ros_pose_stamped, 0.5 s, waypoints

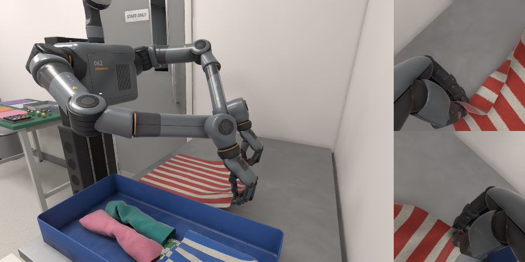R 693 -79 864, -25 0 -97, 97 1 -25, 0, tips 17 46 120, 24 56 124, 6 56 124, -13 52 121. L 653 150 860, -25 0 -97, -97 0 25, 0, tips 15 -42 122, 24 -53 124, 6 -54 125, -13 -48 121. Base. Camera 858 -625 1260, -46 83 -32, 87 48 0
right_pose: {position: {x: 0.6934, y: -0.0793, z: 0.8637}, orientation: {x: -0.699, y: -0.704, z: 0.089, w: 0.090}}
right_gripper: {position: 0.0000}
right_thumb: {thumb_x: 0.0171, thumb_y: 0.0462, thumb_z: 0.1205}
right_index: {index_x: 0.0243, index_y: 0.0559, index_z: 0.1242}
right_middle: {middle_x: 0.0056, middle_y: 0.0557, middle_z: 0.1239}
right_ring: {ring_x: -0.0130, ring_y: 0.0521, ring_z: 0.1209}
left_pose: {position: {x: 0.6531, y: 0.1500, z: 0.8596}, orientation: {x: 0.701, y: -0.703, z: -0.089, w: 0.088}}
left_gripper: {position: 0.0000}
left_thumb: {thumb_x: 0.0150, thumb_y: -0.0423, thumb_z: 0.1225}
left_index: {index_x: 0.0240, index_y: -0.0533, index_z: 0.1243}
left_middle: {middle_x: 0.0056, middle_y: -0.0539, middle_z: 0.1246}
left_ring: {ring_x: -0.0127, ring_y: -0.0481, ring_z: 0.1209}
base: {forward: 0.0000, left: 0.0000, turn_left: 0.000}

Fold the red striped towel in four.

right_pose: {position: {x: 0.7235, y: -0.0790, z: 0.8639}, orientation: {x: -0.700, y: -0.710, z: 0.053, w: 0.054}}
right_thumb: {thumb_x: 0.0189, thumb_y: 0.0574, thumb_z: 0.1153}
right_index: {index_x: 0.0233, index_y: 0.0454, index_z: 0.1199}
right_middle: {middle_x: 0.0056, middle_y: 0.0525, middle_z: 0.1218}
right_ring: {ring_x: -0.0131, ring_y: 0.0520, ring_z: 0.1209}
left_pose: {position: {x: 0.6790, y: 0.1502, z: 0.8605}, orientation: {x: 0.707, y: -0.704, z: -0.050, w: 0.055}}
left_gripper: {position: 0.0002}
left_thumb: {thumb_x: 0.0197, thumb_y: -0.0632, thumb_z: 0.1133}
left_index: {index_x: 0.0232, index_y: -0.0411, index_z: 0.1196}
left_middle: {middle_x: 0.0056, middle_y: -0.0474, middle_z: 0.1217}
base: {forward: 0.0001, left: 0.0000, turn_left: 0.000}
